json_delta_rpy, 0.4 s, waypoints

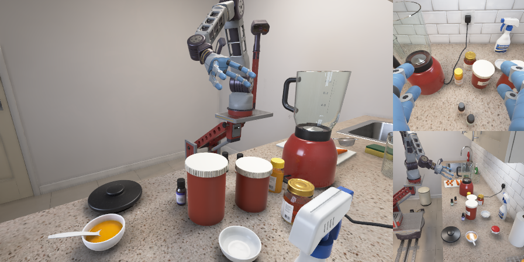R 668 -461 328, 88 4 -48, 4 -100 -1, 119, tips 18 -69 147, 18 66 147, -18 66 147, -18 -66 147. Base. Camera 1187 -944 366, -81 51 -29, 53 85 -1

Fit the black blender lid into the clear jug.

{"arm": {"position": {"x": -23.4, "y": -103.6, "z": -54.9}, "rotation": {"roll": -0.1, "pitch": -1.6, "yaw": -10.6}, "grip": 0.73, "thumb": {"thumb_x": 0.0, "thumb_y": 12.3, "thumb_z": 0.2}, "index": {"index_x": 0.0, "index_y": -16.2, "index_z": -0.1}, "middle": {"middle_x": 0.0, "middle_y": -16.9, "middle_z": -0.1}, "ring": {"ring_x": 0.0, "ring_y": 16.9, "ring_z": -0.1}}, "base": {"forward": 0.0, "left": -0.3, "turn_left": 0.0}}
